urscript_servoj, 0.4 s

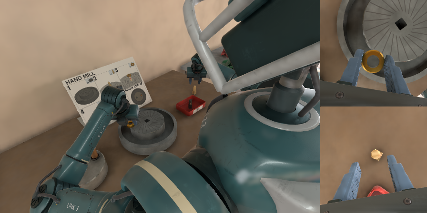R joints 52 44 -34 71 -145 87 51, 602 -469 100, 33 -30 -90, -69 -73 -1, 44. L joints 59 29 -54 108 -121 91 20, 490 59 153, 32 -31 -90, -69 -72 0, 34. Torso joints 378. Base. Camera -28 276 624, 65 -48 -59, -62 -78 -6
servoj([0.9078, 0.7711, -0.5975, 1.2375, -2.5317, 1.5221, 0.8840]) # right
rq_move(154) # right
servoj([1.0250, 0.5062, -0.9422, 1.8917, -2.1152, 1.5840, 0.3432]) # left
rq_move(176) # left
set_torso([0.378])
set_base([0.000, 0.000, 0.0000])

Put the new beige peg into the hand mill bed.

servoj([0.8938, 0.7330, -0.6180, 1.0990, -2.5554, 1.4008, 0.8645]) # right
rq_move(255) # left
